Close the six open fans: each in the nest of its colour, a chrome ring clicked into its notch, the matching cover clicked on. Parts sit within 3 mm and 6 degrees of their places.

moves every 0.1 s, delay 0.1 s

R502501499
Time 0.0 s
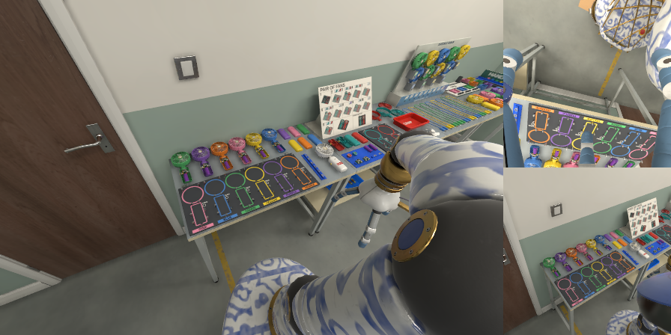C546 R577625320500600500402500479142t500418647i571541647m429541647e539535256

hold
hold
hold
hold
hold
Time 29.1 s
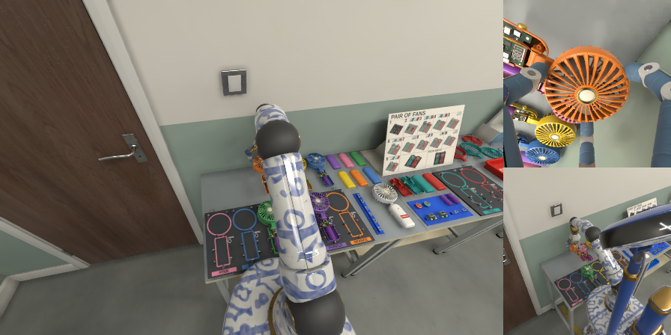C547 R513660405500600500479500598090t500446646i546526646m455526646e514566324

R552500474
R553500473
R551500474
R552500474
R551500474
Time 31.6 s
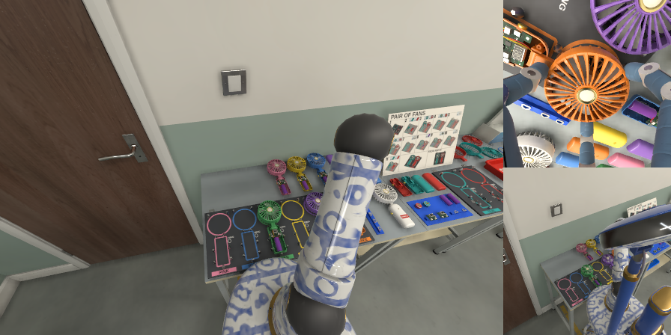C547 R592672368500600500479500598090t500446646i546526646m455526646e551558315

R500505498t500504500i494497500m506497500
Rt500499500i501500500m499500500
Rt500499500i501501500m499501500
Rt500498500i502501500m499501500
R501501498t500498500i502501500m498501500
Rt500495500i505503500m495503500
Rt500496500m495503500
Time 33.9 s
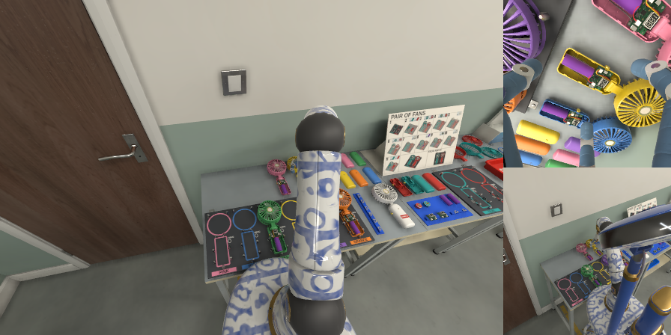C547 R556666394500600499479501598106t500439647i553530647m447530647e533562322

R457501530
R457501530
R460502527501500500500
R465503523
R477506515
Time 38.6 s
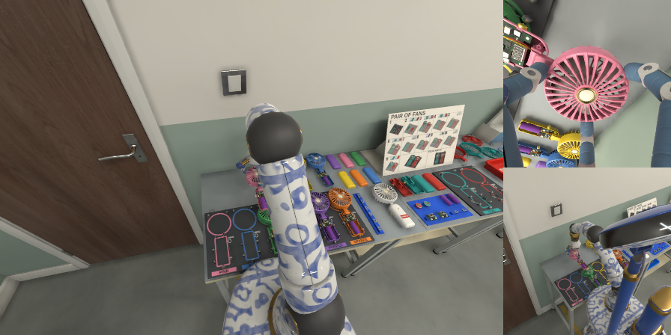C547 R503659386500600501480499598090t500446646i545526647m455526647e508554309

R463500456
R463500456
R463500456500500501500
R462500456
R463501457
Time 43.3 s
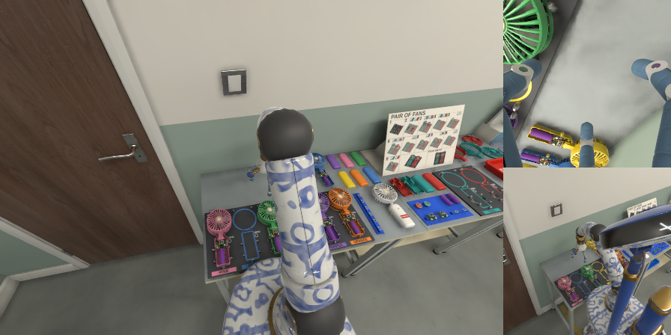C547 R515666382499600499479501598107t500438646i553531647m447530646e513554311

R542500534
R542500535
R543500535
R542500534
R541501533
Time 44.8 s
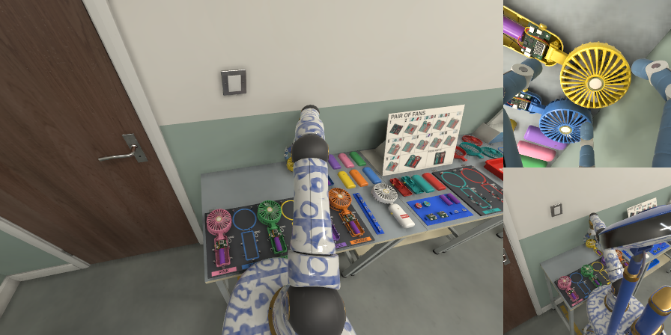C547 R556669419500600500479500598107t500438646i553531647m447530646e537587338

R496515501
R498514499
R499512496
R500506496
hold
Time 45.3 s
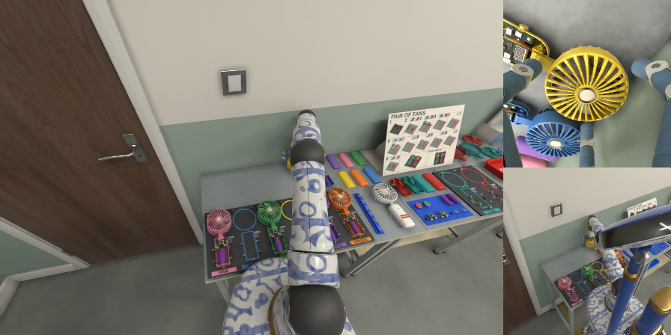C547 R554676421500600500480501598107t500438646i553531647m447530646e537592340

hold
R500500495t500503500i498499500m503499500
Rt500506500i496497500m505498500
hold
Ri496497500m505497500
Ri496498500m505497500
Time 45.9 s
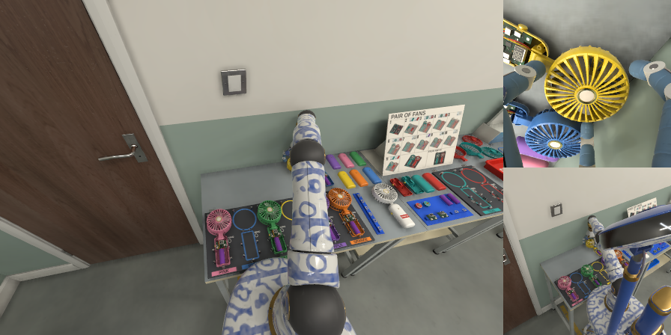C547 R554676421500600500480500598099t500443646i550529647m450529646e537592340

Rt500501500i496498500
Rt500502500i496498500m504497500
Rt500499500i499500500m500499500
Rt500505501i492496500m508495500
Rt500513500i483491498m517490498
Rt500519499i477487496m524487496
hold
Rt500517498
hold
Ri478487496
R500499496
R500494496
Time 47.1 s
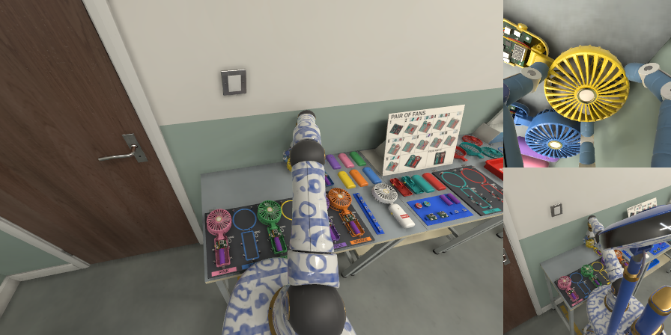C547 R554676421500600499480501598090t500446647i545526647m455526646e537592340

R500486495
R499474492
R498465488
R496467475
R494476461e485465483
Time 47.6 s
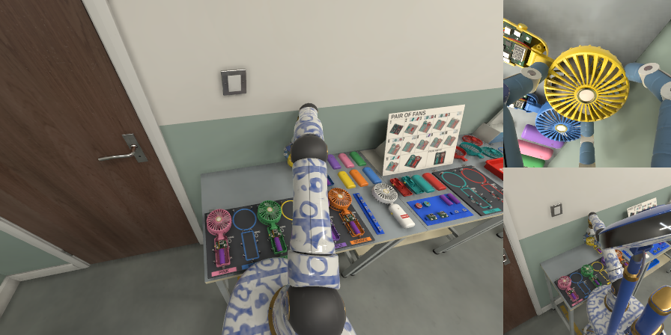C547 R554666419500600500480500598090t500446647i545526647m455526646e536585337

R492487451500500500500e483463478
R491496447e486467476
R491500446e489473477
R490500445e491476477
R490500446499500501500e492480478
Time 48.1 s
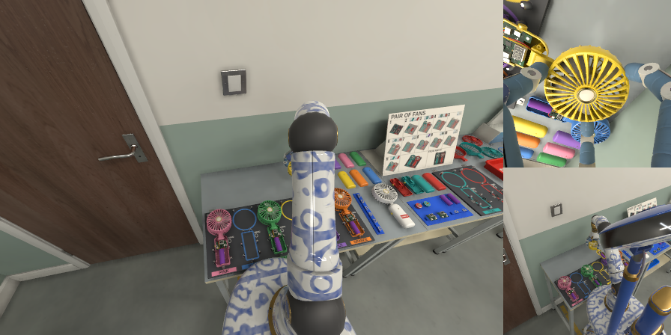C547 R549660395500600501479499598090t500446647i545526647m455526646e529559320

R491501446
R491501446
R490501448
R491507452
R493514460
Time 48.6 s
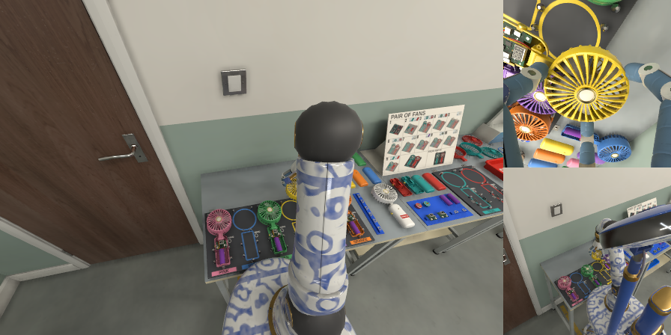C547 R544660367500600501479499598090t500446647i545526647m455526646e527545300

R496517476
R499515490
R500509497
R500503499
hold
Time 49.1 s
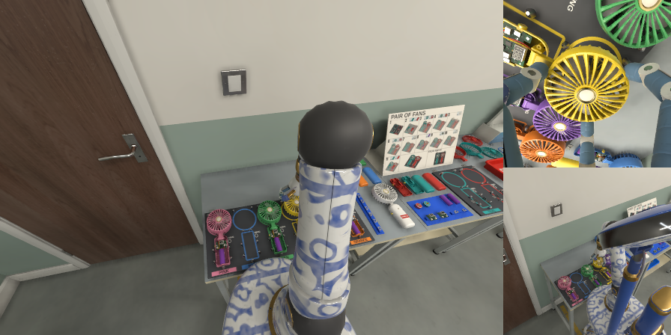C547 R542667355500600500479500598090t500446647i545526647m455526646e527543297

hold
R499504501
R498508502
R498512502
R499513500
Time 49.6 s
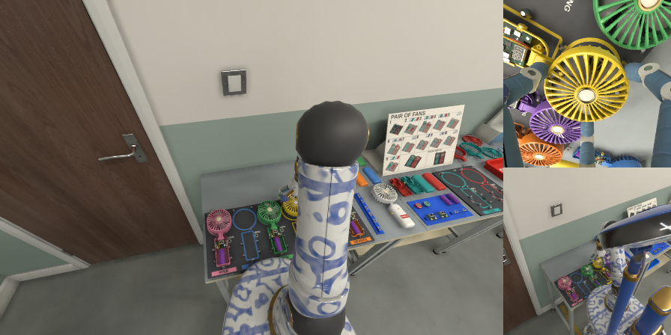C547 R541668356500600500479500598090t500446647i545526647m455526646e527544299

R501512499
R501510499t500512499i484490498m517490498
Rt500504500i494496500m506497500
Rt500499500i501500500m499500500
Rt500499500i501501500m499501500
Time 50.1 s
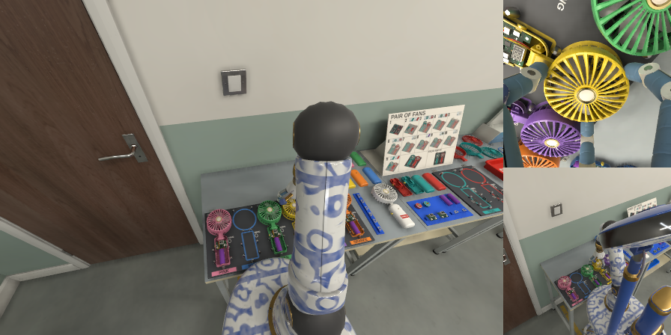C547 R541674357500600500479500598090t500445647i546526647m455526647e527547303

Rt500498500i501501500m498501500
Rt500498500i501501500m498501500
Rt500495500i505503500m494503500
Rt500496500m495503500
Rt500498500
Ri501501500
hold
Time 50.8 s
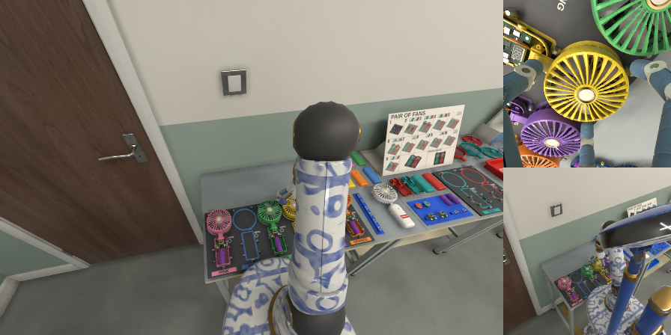C547 R541674357500600500479500598104t500440647i552530647m448530647e527547303

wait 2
R500496499
R500491499
R500485498
R501481498
R501483499
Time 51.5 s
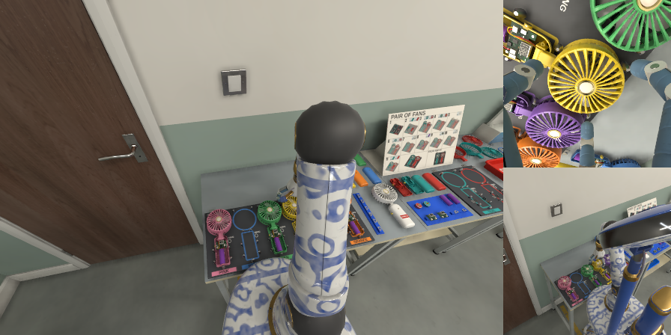C547 R541669357500600500479500598104t500440647i552530647m448530647e527545300

R500488499
R500494498
hold
hold
hold
B500498500
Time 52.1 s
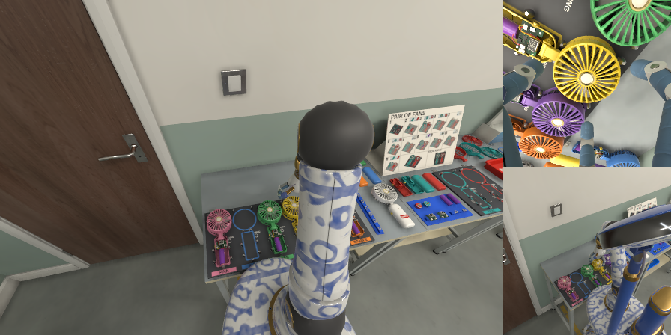C547 R541664357500600500479500598104t500440647i552530647m448530647e527543296

B499491500
B498482500
B497473500
B496464500
B496458500
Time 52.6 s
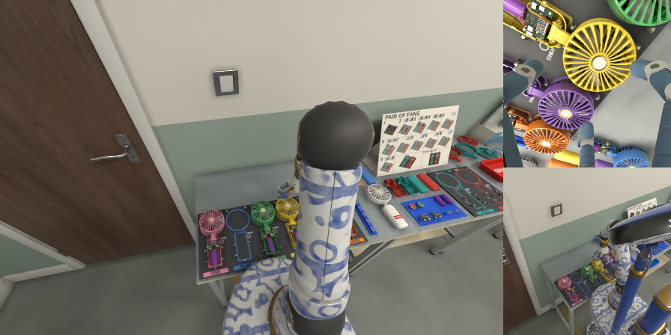C547 R541664357500600500479500598104t500440647i552530647m448530647e525543296

B495453500
B495450500
B495448500
B495447500
B494449500
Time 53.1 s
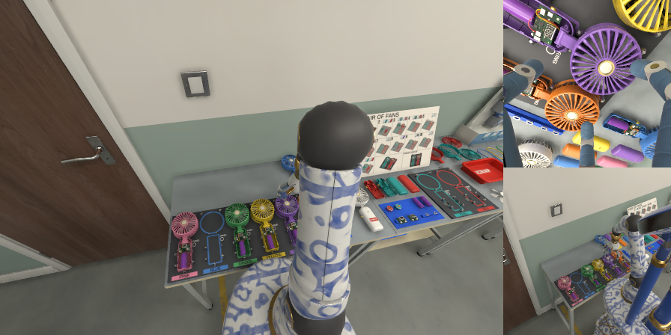C547 R541664357500600500479500598104t500440647i552530647m448530647e524543296

B495454500
B496459500
B497466500
B497474500
B498484500
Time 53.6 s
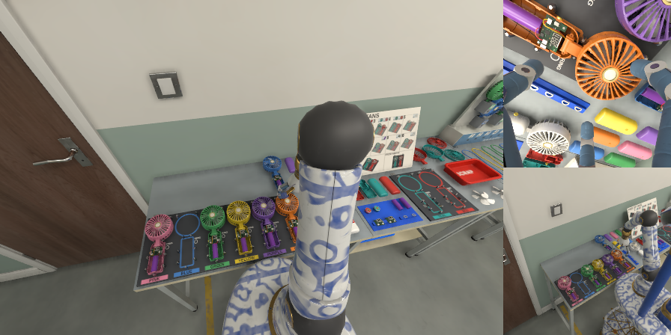C547 R541664357500600500479500598104t500440647i552530647m448530647e525543296

B499492500
hold
hold
hold
hold
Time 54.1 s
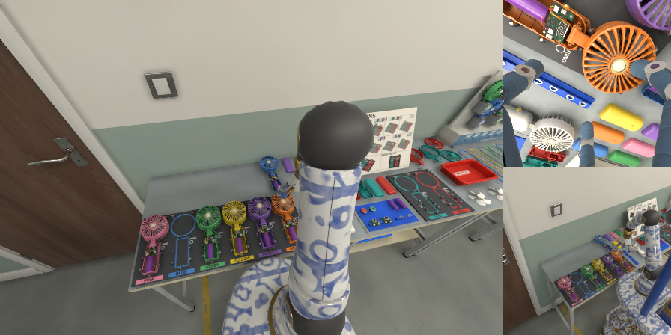C547 R541664357500600500479500598104t500440647i552530647m448530647e527543296

R498501504
R495501512
R492501524
R489501533t500499500i501501500m499501500
R487501540
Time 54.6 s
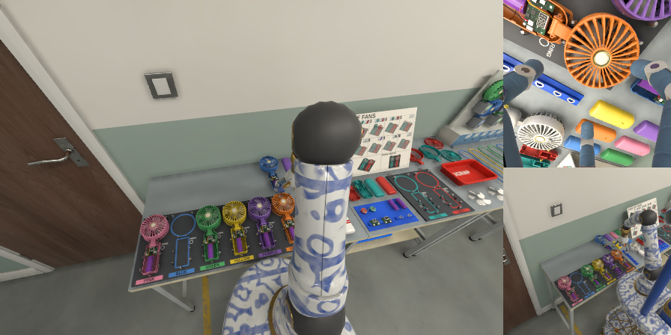C547 R538664365500600500479500598104t500440647i552530647m448530647e525545300

R485501544501499500500
R484502546m499500500
R484502546i501500500
R485501546
R485501547501499500500
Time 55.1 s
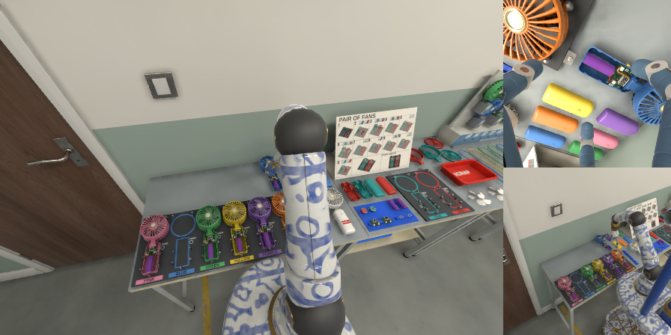C547 R530665390500600499478501598106t500439647i553531647m447531647e521556316

R484502546
R484502545
R486502541
R488504535501499500500
R492507522
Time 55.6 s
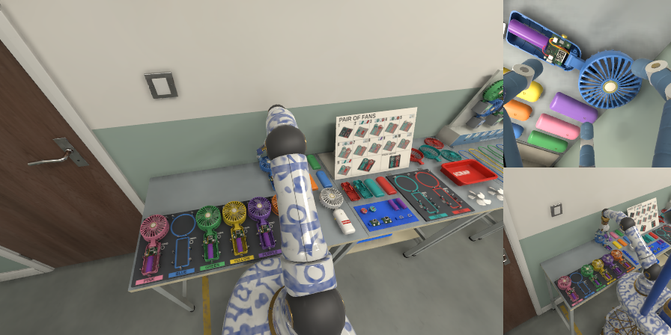C547 R521666414500600499477501597106t500439647i553531647m447531647e519575332

R496509510
R499505501
R500502498
hold
hold
R500505498
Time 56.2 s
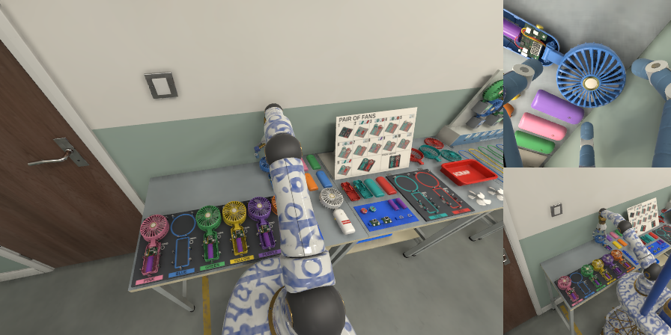C547 R519668420500600499477501597106t500439647i553531647m447531647e519585337

R499510499
R499514499
R500514498501500499500
R501513497
R501511497
